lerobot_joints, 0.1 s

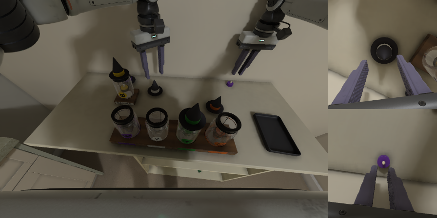R joints 107 30 -116 40 113 -89 12, 626 -366 993, 3 0 -100, 9 100 1, 22. L joints 111 4 -109 53 117 -88 77, 570 42 1022, 1 -2 -100, -53 85 -2, 58. Torso joints 346. Base. Head 0 52. Camera 145 0 1308, 61 0 -79, 0 -100 0
{"right_j1.pos": 106.8, "right_j2.pos": 30.3, "right_j3.pos": -116.1, "right_j4.pos": 39.9, "right_j5.pos": 112.5, "right_j6.pos": -88.5, "right_j7.pos": 11.5, "right_grip.pos": 17, "left_j1.pos": 111.0, "left_j2.pos": 4.4, "left_j3.pos": -109.3, "left_j4.pos": 53.2, "left_j5.pos": 117.2, "left_j6.pos": -88.1, "left_j7.pos": 76.8, "left_grip.pos": 46, "t1.pos": 346.3, "forward.pos": 0.0, "left.pos": 0.0, "turn_left.pos": 0.0, "pan.pos": 0.0, "tilt.pos": 52.1}

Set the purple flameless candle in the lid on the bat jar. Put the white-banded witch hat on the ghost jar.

{"right_j1.pos": 107.0, "right_j2.pos": 30.4, "right_j3.pos": -116.2, "right_j4.pos": 40.5, "right_j5.pos": 112.4, "right_j6.pos": -88.3, "right_j7.pos": 11.9, "right_grip.pos": 17, "left_j1.pos": 111.0, "left_j2.pos": 4.4, "left_j3.pos": -109.3, "left_j4.pos": 53.2, "left_j5.pos": 117.2, "left_j6.pos": -88.1, "left_j7.pos": 76.8, "left_grip.pos": 46, "t1.pos": 346.3, "forward.pos": 0.0, "left.pos": -0.1, "turn_left.pos": 0.0, "pan.pos": -0.1, "tilt.pos": 52.0}
